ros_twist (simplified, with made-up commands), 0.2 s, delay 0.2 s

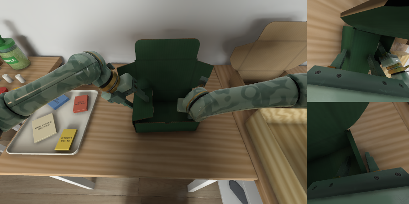R 510 -152 29, 56 -13 -82, -15 -99 6, 42. L 488 57 91, 9 -56 -82, 0 -83 56, 62. Base. Head 0 52. Camera 171 1 491, 62 0 -78, 0 -100 0

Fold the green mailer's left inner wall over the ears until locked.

right_twist: {linear: {x: 0.000, y: 0.000, z: 0.000}, angular: {x: 0.00, y: 0.00, z: 0.00}}
right_gripper: {position: 0.042}
left_twist: {linear: {x: 0.013, y: -0.001, z: -0.029}, angular: {x: 0.52, y: -0.33, z: 0.17}}
left_gripper: {position: 0.052}
cmd_vel: {linear: {x: 0.000, y: 0.000}, angular: {z: 0.00}}
head: {pan: 0.00, tilt: 0.00}
